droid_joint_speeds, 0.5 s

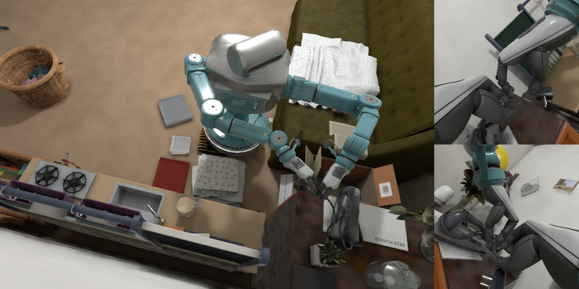R joints 126 -23 -91 61 21 -41 84, 650 337 875, 49 51 -71, 55 46 70, 24, tips 16 28 125, 21 65 126, 4 68 125. L joints -23 98 70 108 91 -47 6, 654 378 870, 36 -8 -93, -86 34 -37, 0, tips 15 -39 124, 22 -51 126, 2 -50 125. Torso joints 7. Camera 1023 14 1798, -46 -6 -89, -23 97 5

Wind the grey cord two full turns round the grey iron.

[0.00, 0.00, 0.00, 0.00, 0.00, 0.00, 0.00, 0.50, -0.002, -0.014, -0.003, 0.002, 0.002, -0.001, -0.001, 0.011, 0.001, 0.00, 0.00, 0.00, 0.01, 0.00, 0.00, 0.01, 1.00, -0.004, 0.025, 0.017, 0.003, -0.018, 0.011, 0.000, -0.008, 0.005, 0.000]
